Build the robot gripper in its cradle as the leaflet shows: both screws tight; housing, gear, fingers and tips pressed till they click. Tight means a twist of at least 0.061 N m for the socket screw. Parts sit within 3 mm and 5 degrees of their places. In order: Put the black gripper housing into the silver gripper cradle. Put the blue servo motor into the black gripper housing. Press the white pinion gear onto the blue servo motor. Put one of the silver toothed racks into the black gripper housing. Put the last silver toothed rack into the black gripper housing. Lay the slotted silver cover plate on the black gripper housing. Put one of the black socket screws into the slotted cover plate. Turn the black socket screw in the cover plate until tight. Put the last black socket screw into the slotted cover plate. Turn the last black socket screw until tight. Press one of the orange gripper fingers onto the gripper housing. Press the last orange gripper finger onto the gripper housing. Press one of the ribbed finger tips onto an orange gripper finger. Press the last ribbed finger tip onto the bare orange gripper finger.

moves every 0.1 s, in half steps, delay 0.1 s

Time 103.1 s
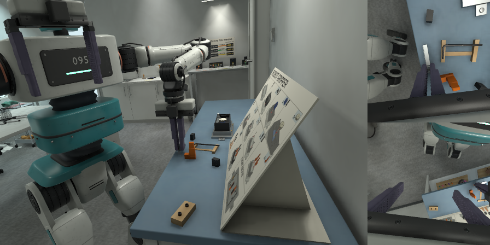C519 R435516372500600500563500578128e381466322 L489585427500600500596500474008e519505495

hold
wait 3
L500484502
L503464503
L513436509e493466522
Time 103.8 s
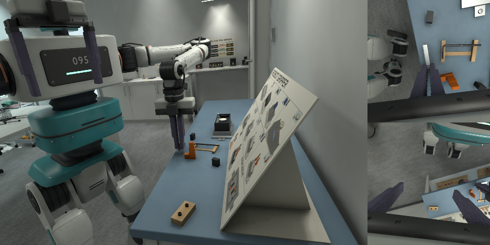C519 R435516372500600500563500578128e381466322 L489583427500600499596500474008e519504495

L527416518e489458538
L545418532
L563436547502498500500
L575460556
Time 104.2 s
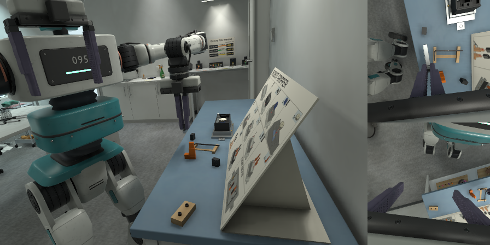C519 R435516372500600500563500578128e381465322 L496566432500600499596500474008e516497504

L582476560
L585488562502498500500
L587496561
L587504561
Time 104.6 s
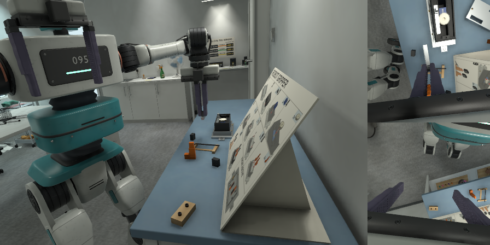C519 R435516372500600500563500578128e381466322 L517561447500600500597500475008e508500522

L587510561
L585520562
L575528556500498498500
L548534536
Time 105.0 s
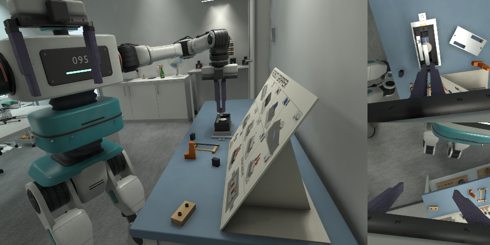C519 R435516372500600500563500578128e381466322 L534564459499600500597501475008e504502527

L520532514
L504518501
hold
hold
